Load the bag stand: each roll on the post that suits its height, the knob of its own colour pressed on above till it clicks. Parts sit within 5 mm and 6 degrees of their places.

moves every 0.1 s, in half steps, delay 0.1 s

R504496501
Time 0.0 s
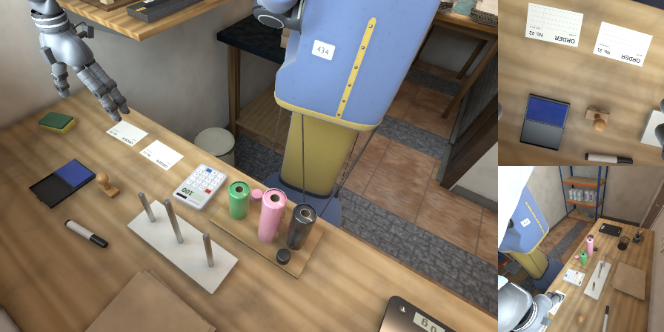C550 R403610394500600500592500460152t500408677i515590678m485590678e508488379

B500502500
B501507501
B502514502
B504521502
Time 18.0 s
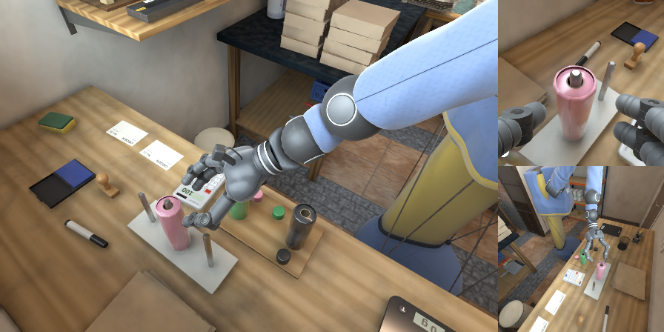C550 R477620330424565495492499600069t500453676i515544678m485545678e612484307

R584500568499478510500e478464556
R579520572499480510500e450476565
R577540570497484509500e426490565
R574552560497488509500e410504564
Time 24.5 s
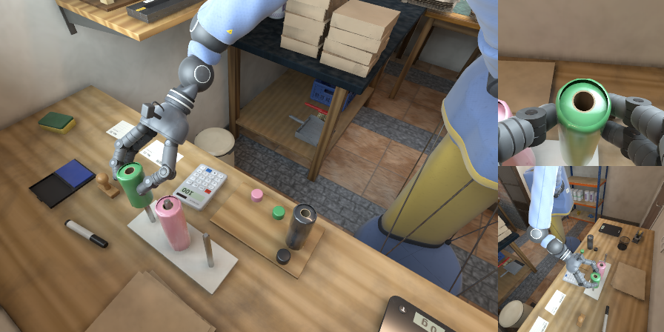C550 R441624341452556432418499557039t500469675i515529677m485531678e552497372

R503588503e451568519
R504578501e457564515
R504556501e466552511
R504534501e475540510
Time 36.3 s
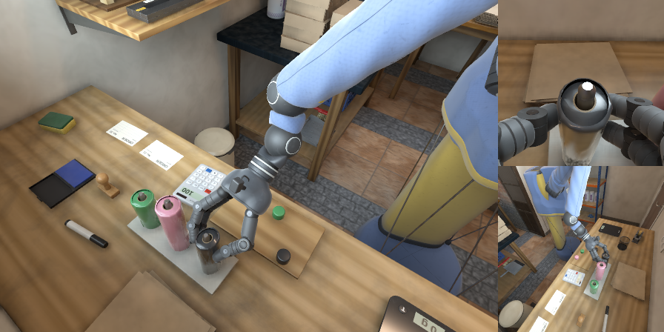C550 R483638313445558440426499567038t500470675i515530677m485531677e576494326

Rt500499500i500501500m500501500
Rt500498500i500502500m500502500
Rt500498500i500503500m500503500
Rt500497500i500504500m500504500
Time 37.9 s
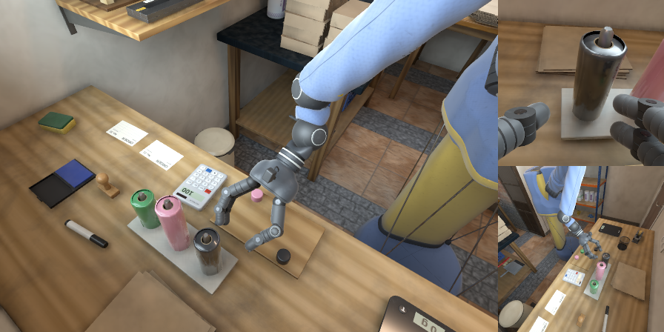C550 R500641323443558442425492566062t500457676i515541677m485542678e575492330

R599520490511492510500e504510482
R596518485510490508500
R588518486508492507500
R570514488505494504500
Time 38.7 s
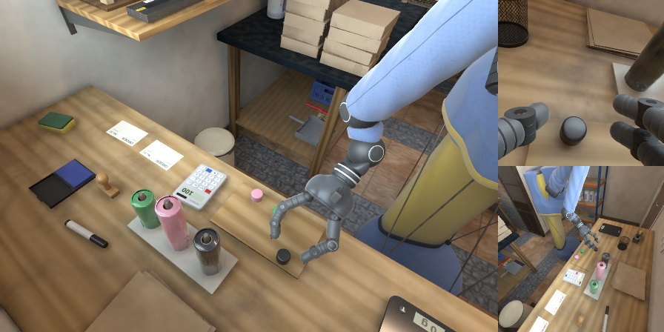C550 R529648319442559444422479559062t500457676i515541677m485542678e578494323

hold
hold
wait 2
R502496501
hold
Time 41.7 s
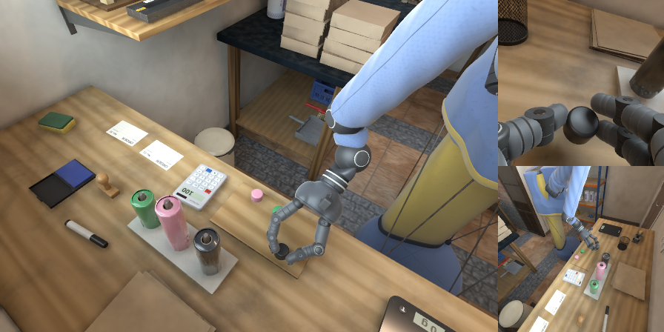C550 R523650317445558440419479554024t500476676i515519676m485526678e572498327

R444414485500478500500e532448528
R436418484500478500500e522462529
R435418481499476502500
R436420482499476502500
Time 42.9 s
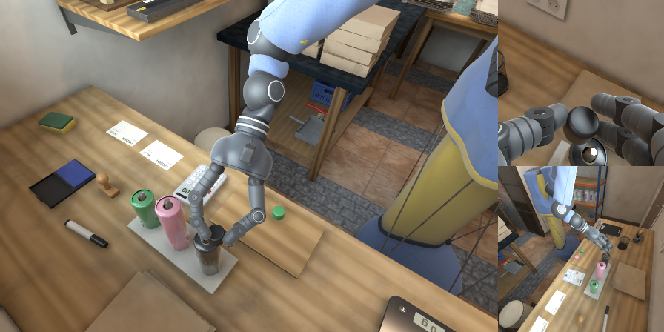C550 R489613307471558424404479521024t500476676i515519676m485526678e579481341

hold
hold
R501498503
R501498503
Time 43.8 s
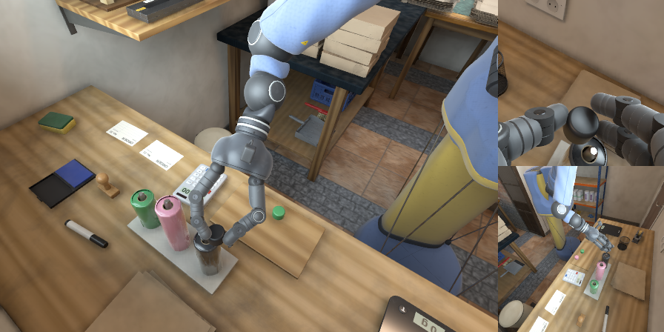C550 R489613308470558424405479521024t500476676i515519676m485526678e579481341

R472512526504500501500
R472520526504500501500
R481524517504500501500
R495524509
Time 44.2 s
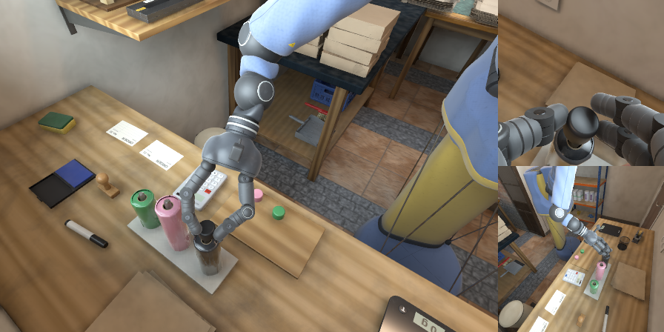C550 R484617312470560425405478520024t500476676i515519676m485526678e575484342

R501520503
R504516501
R504516501
Re480514508
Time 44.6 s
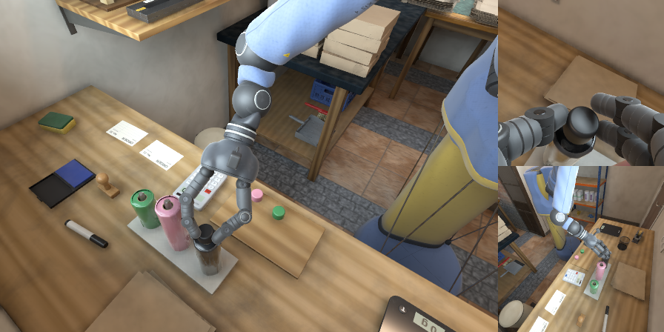C550 R483622312470560426405477520024t500476676i515519676m485526678e572487341

R502502501
hold
hold
Rt500504499m500493498
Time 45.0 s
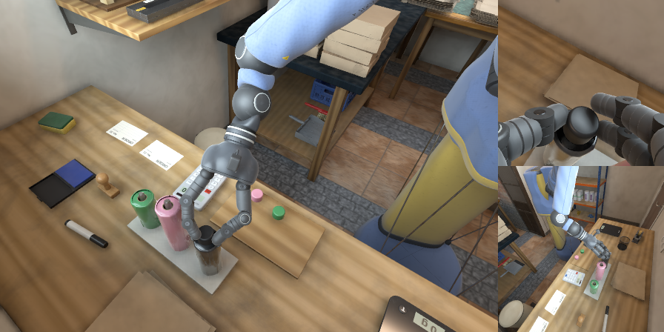C550 R483623312470560426405477520024t500476676i515519676m485526678e571488342

Rt500501500m500498500
Rt500499500i500501500m500501500
Rt500498500i500502500m500502500
Rt500497500i500504500m500503500
Rt500496500i500505500m500504500
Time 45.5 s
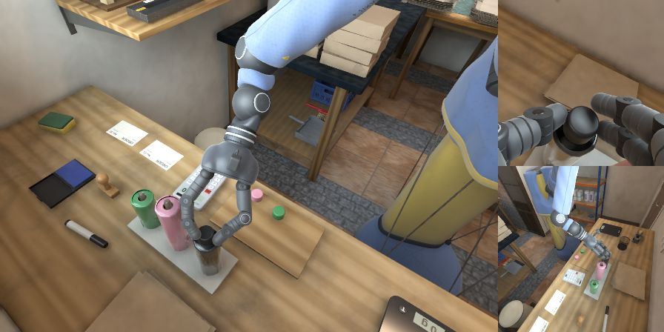C550 R483623312470560426405477520026t500474676i515519676m485527679e571488342

Rt500493500i500510501m500506500
Ri500509501m500504499
Rt500496500i500507501
Ri500504501
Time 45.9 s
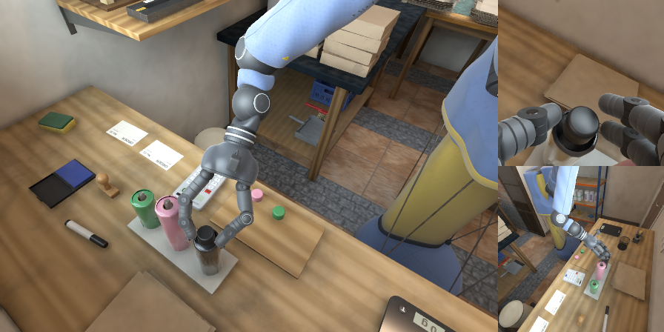C550 R483623312470560426405477520040t500468676i515528677m485532678e571488342

R503494503
R503480503
R504464501i500501500
R508456501
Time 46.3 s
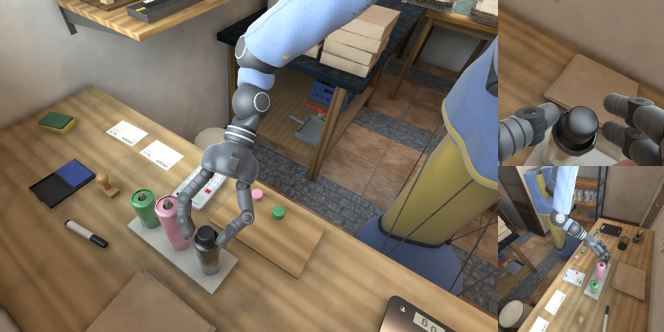C550 R483622312470560426405477520043t500466676i515532678m485533678e571487342

R513460498499500497500
R529474497498504495500
R542490496496506492500e513490498
R540502495496506492500e506496500
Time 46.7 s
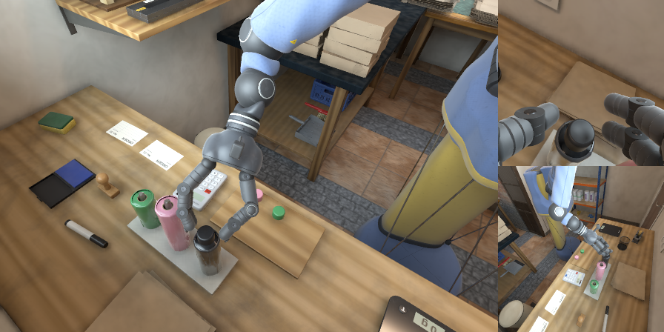C550 R486615312470560426405479522044t500466676i515532678m485533678e577483341

R529508497
R513516500
R506522500
R504522501
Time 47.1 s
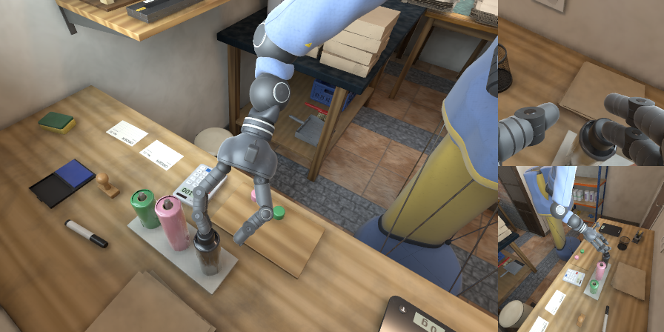C550 R492617311470560426405483525044t500466676i515532678m485533678e578482341

R504526499m500500501
R502530501
R500532500500502494500m500497502
R500532500
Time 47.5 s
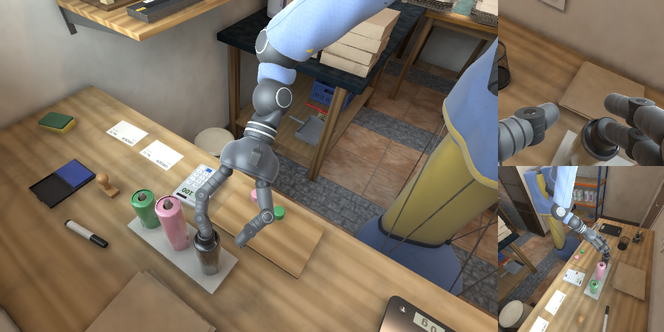C550 R492619311468559426405480524045t500466676i515532678m485535676e577483340

Rm500496503
Rm500495503
hold
R497528501t500498500i500502500m500497503
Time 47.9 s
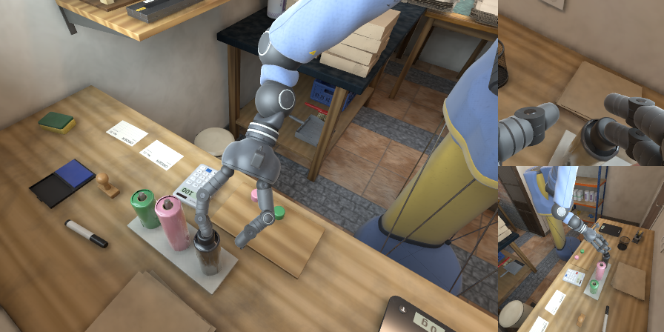C550 R492619311467558426406478525045t500466676i515532678m485535676e577484339

R499518502m500497504
R499504502t500498500
R499486502e498492516
R502472505e504484518
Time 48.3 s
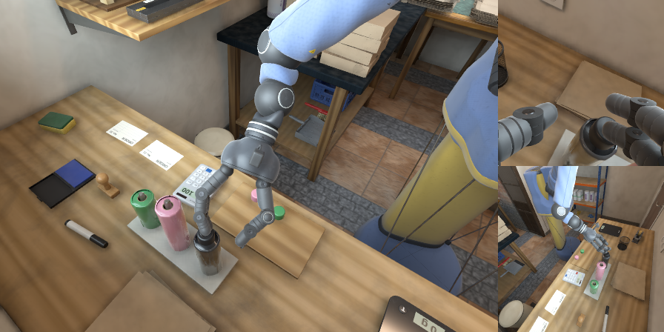C550 R492618311467559426406479525046t500465676i515534678m485533678e578483339

R519472519498502493500m500502501e505484517
R537482539499504496500m500502498e504486514
R552502556501508498500m500502498e499492515
R558522569503512499500e493498514
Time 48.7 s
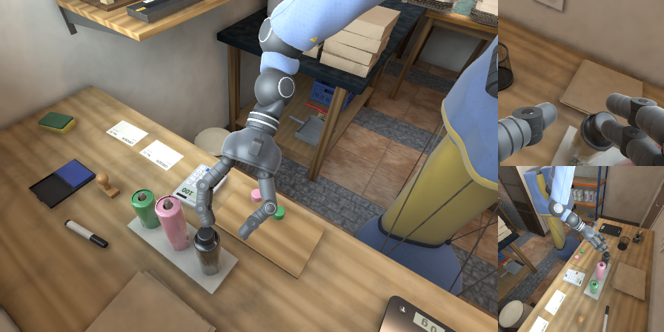C550 R494615315469560427405483527047t500464676i515534678m485532680e581479342

R560540572504514499500e484508509
R558552569504516499500e475516506
R557560562504518499500e468524506
R555564560506518500500e462530506
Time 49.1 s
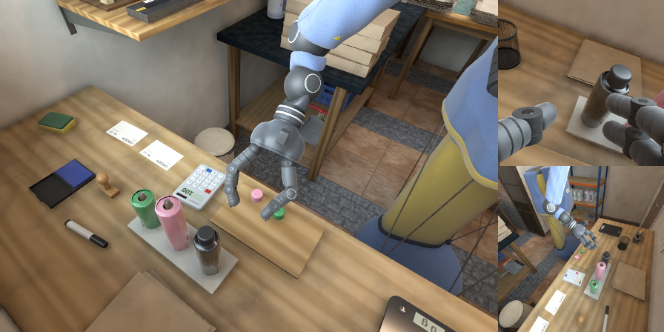C550 R506622329461562432408482536048t500464676i515534678m485534678e580478344

R558564558506516500500e456534510
R561562555505516498500e452536517
R562560552503516497500
R560556546503514499500
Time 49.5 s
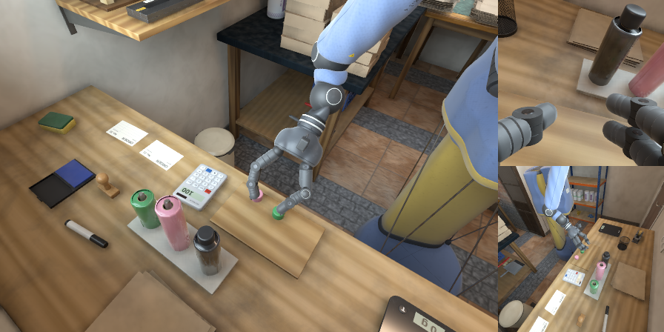C550 R517636342453564439414481546048t500464676i515534678m485534678e572484347

R551544537503508499500
R535530527503504499500
R519514513
R509504505
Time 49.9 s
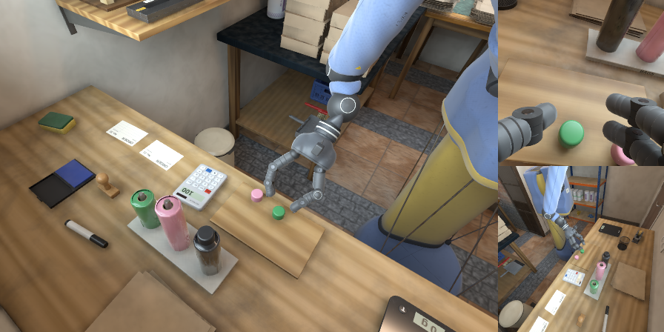C550 R527646350449566444417481552048t500464676i515534678m485534678e562490354

R504496501500500500500
hold
hold
hold
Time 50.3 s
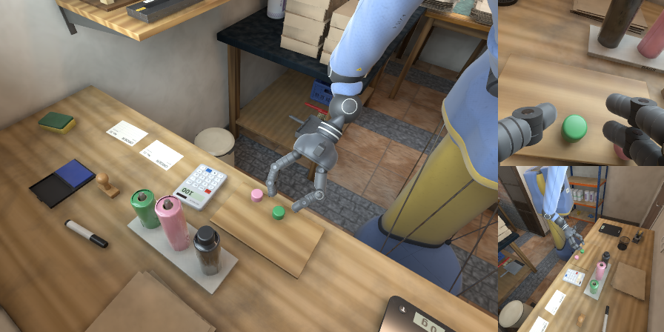C550 R528647350449566444417481553048t500464676i515534678m485534678e562491355

R497526497
R494552494
R493562491
R493552491499502502500
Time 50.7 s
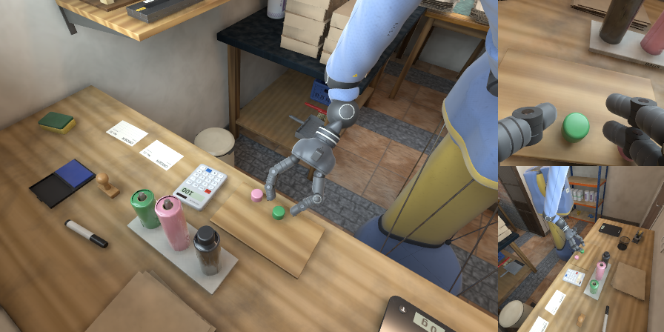C550 R527653349449566444417481553048t500464676i515534678m485534678e557496356

R499530496
hold
hold
Rt500498501
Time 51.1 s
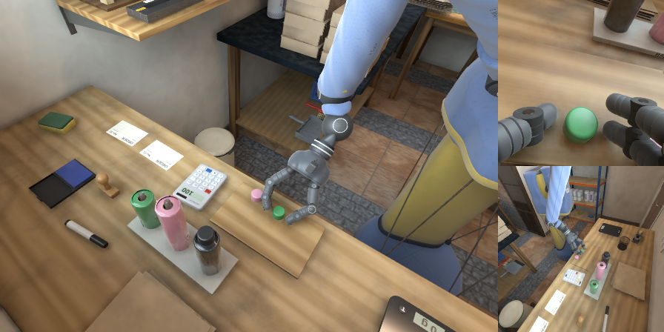C550 R525660348448565444418481554046t500465676i515534678m485534678e551503358

Rt500502501i500496500m500495500
Rt500511501i500488500m500487500
Ri500488500
Rt500512500i500488500m500489500
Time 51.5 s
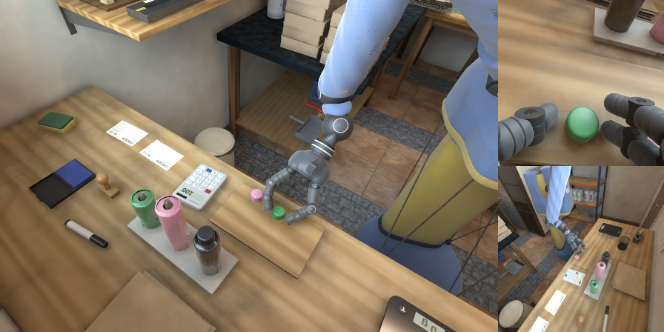C550 R526660348449565444418481554033t500471677i515528678m485527679e551503358

Rt500503498i500498499m500496498
Rt500508496i500496498m500492497
Rt500513494i500494497m500487495
Ri500493497
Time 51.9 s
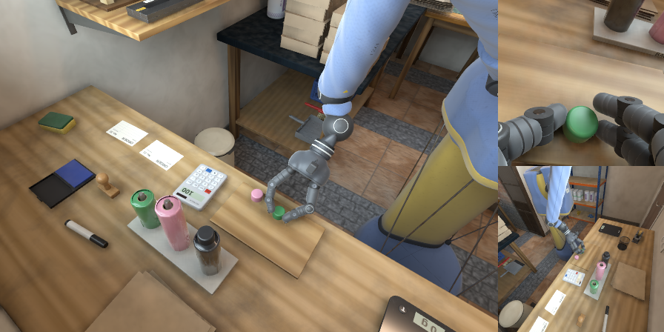C550 R525660348448565445418480553025t500476676i515521677m485525678e552503357

R501494503t500513496i500494498m500484495
R496474501500496500500e517480493
R484450498500494500500t500510497i500500501m500485495
R464430494500492500500t500504499i500504502m500488497
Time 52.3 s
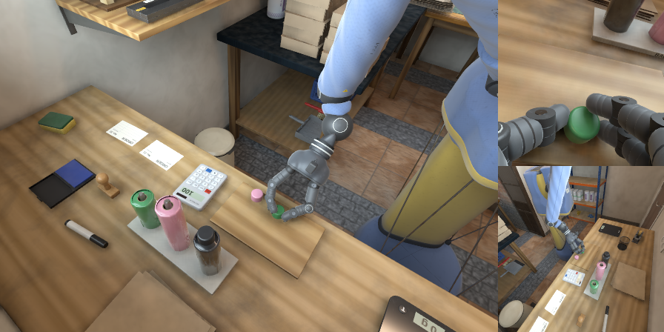C550 R525659348449565444417480553019t500478675i515514674m485526678e553501357

R441426492500490500500t500503499i500506502m500490497
R422432492500488500500
R409440494500486500500e522480491
R402448495499484502500i500501500
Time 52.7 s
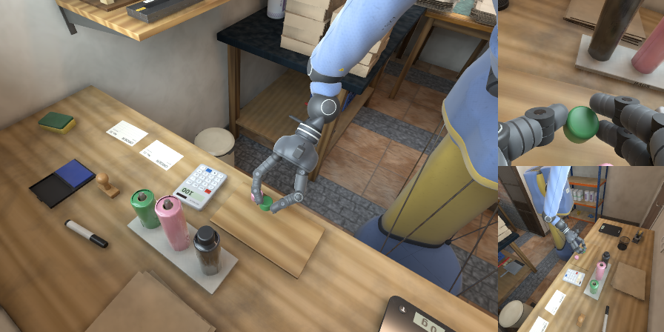C550 R513645346453566441414480546023t500476676i515518676m485525678e564491350

R403454498499484502500t500506498i500499500
R402458502499482502500t500508498i500498500m500489497
R401458504499482502500t500506498i500499500m500490497e470518532
R400460507499482502500e464522542
